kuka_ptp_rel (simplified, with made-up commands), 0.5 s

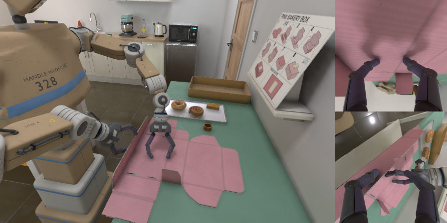R joints 80 35 -104 122 -30 -32 97, 370 -40 94, 36 60 -72, 37 61 70, 58, tips 0 -36 146, 0 38 147. L joints 84 0 -119 54 -32 20 -13, 489 -17 19, 9 -50 -86, 99 17 0, 53, tips 0 36 146, 0 -34 147. Torso joints 561. Base. Camera 605 -557 573, -14 84 -52, 98 17 2

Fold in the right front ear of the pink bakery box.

R: PTP_REL {A1 -5.89, A2 10.53, A3 -2.18, A4 7.02, A5 5.82, A6 -1.97, A7 -11.77}
R: GRIP(60.0)
R: SET_thumb({thumb_x 0.0, thumb_y -1.0, thumb_z 0.1})
L: PTP_REL {A1 0.11, A2 0.09, A3 0.07, A4 0.25, A5 -0.06, A6 -0.11, A7 0.06}
L: GRIP(71.3)
L: SET_index({index_x 0.0, index_y -2.0, index_z -0.8})
